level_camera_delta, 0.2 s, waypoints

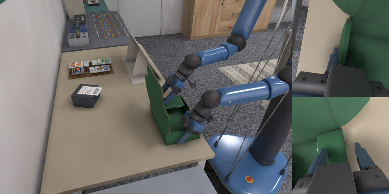R 80 605 834, -57 80 -15, -25 0 97, 70. L 137 671 614, -49 87 -12, -26 -1 97, 13. Base. Camera 1492, -1 58 81, 100 1 0

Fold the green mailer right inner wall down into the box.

R498521498503500500488 L501517499501500502490 B500500500
